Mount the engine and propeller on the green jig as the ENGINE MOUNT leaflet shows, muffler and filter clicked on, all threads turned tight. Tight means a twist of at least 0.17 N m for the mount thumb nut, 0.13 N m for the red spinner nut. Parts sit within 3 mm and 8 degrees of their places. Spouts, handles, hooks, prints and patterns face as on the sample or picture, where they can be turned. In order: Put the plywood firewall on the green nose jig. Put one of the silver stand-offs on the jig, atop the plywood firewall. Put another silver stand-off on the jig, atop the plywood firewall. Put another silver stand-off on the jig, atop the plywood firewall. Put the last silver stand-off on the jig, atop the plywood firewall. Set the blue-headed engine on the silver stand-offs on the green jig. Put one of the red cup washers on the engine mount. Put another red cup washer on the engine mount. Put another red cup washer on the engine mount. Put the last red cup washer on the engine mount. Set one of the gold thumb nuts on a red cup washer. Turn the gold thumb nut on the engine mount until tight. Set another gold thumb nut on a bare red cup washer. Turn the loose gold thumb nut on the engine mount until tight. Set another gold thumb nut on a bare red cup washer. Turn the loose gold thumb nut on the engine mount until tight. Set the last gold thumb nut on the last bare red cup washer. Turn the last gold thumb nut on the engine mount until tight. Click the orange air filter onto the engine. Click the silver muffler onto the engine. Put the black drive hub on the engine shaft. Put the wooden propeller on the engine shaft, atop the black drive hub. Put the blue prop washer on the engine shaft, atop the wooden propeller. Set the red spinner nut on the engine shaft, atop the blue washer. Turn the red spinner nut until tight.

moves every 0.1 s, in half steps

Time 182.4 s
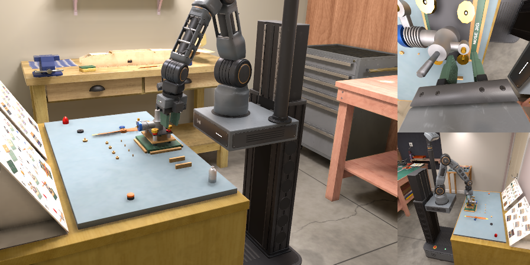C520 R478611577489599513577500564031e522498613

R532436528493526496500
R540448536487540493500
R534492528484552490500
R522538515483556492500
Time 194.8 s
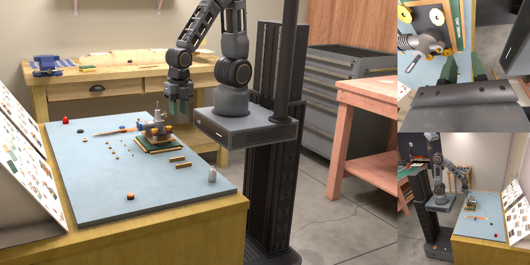C520 R486603582500600500580500560031e532495624

R475526468500428500500
R474548467500446500500
R480554472500468500500
R488544483500486500500
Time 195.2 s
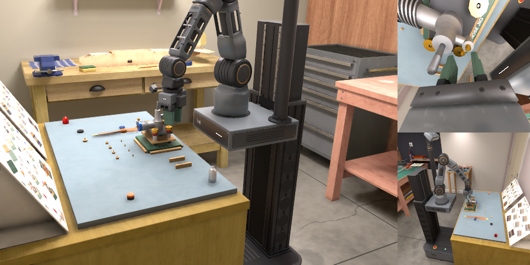C520 R481612575500600501550499587031e521498614

R497528494500496500469
R500512500
hold
R499500501
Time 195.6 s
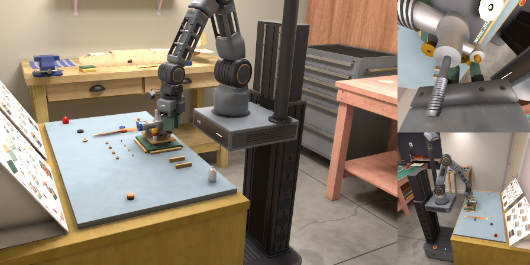C520 R480616575500600501548499588023e518499611

hold
hold
R500500500499502501500
R499500499499520501500
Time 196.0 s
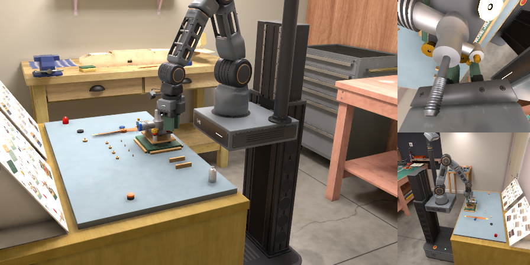C520 R480616575500600500550500586022e519499612

R497500497500540500500
R496500496499550499500
R496500496500552500500
R496500496500552500500
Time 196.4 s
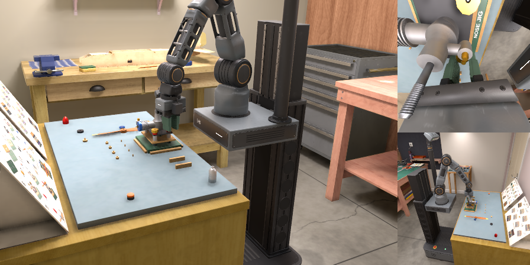C520 R480616574500600500577500563022e518499611

R494500497500554500500
R494500497500554500500
R494500497500552500500
R494500497500554500500
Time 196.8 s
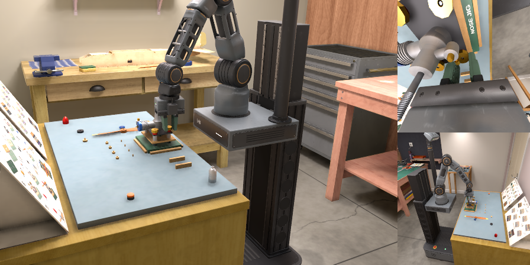C520 R479616573501600501595499531022e517500610

R496500499500550500500
R496500499500534500500
hold
hold
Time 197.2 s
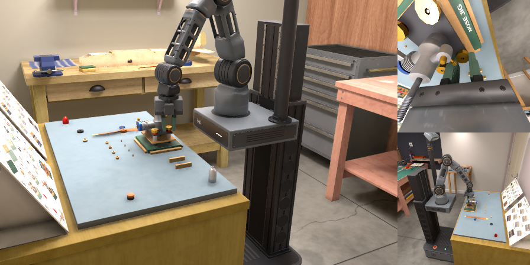C520 R478616573501600501599499513022e517500610

R500500500499504501510
R500500500499504501509
hold
R500500500500502500500
